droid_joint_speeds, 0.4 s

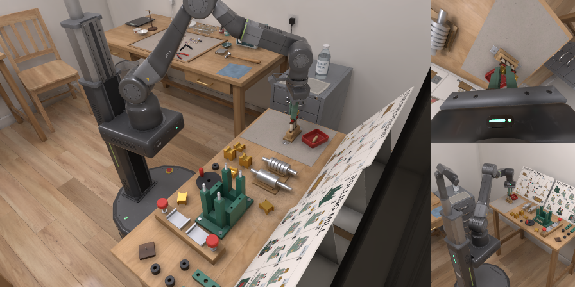R joints -21 50 59 0 71 168, 663 159 118, -1 0 -100, -54 84 1, 11. Torso joints 413. Base. Camera 900 -751 753, -42 64 -64, 87 49 -7

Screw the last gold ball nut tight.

[0.00, 0.00, 0.00, 0.00, 0.00, -0.26, 0.76, 0.000, 0.000, 0.000, 0.000]
